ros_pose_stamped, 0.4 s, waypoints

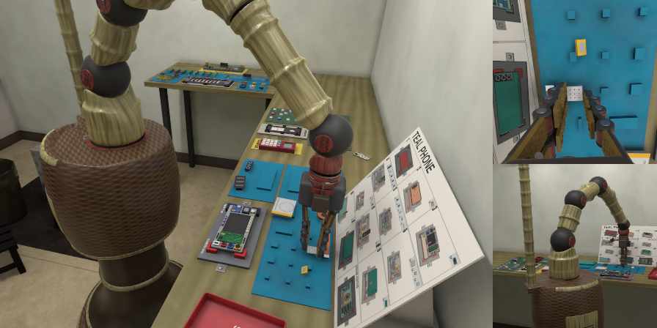R 351 -568 27, 0 0 -100, -74 68 0, 22. Camera -65 -991 577, 42 75 -51, 88 -48 2
pose: {position: {x: 0.3512, y: -0.5681, z: 0.0274}, orientation: {x: -0.403, y: 0.915, z: 0.002, w: 0.001}}
gripper: {position: 0.0217}

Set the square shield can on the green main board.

pose: {position: {x: 0.3482, y: -0.5665, z: 0.0420}, orientation: {x: -0.403, y: 0.915, z: 0.002, w: 0.001}}
gripper: {position: 0.0170}
